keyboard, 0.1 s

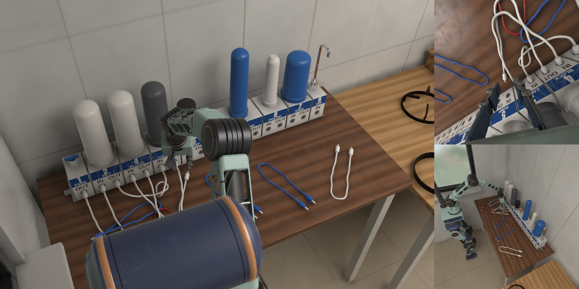R -132 1169 983, 0 97 25, -100 0 -2, 37. Base. Camera 1298, -1 74 68, 100 1 0

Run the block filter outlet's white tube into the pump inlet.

> d4 f12 w9 i1 e4
